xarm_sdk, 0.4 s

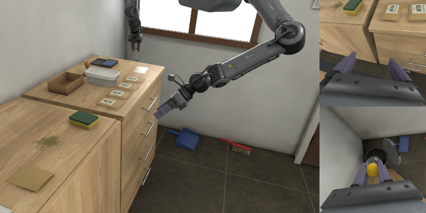R 54 -596 809, -22 -22 -95, -70 71 0, 31. L 445 277 820, 66 -33 -67, -64 -71 -29, 94. Base. Camera 1012 1025 1356, -53 -70 -48, -82 57 8
right.set_servo_cartesian([54.5, -596.2, 808.5, -179.7, -18.0, -135.7])
right.set_gripper_position(283)
left.set_servo_cartesian([444.6, 277.0, 819.7, -156.8, -42.8, -58.5])
left.set_gripper_position(850)
base.move(0.0, 0.0, 0.0)

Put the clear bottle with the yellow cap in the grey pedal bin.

right.set_servo_cartesian([54.3, -596.1, 773.5, -179.7, -18.0, -135.7])
right.set_gripper_position(256)
left.set_servo_cartesian([444.3, 277.6, 783.7, -156.9, -42.8, -58.5])
base.move(0.0, -0.1, 0.0)
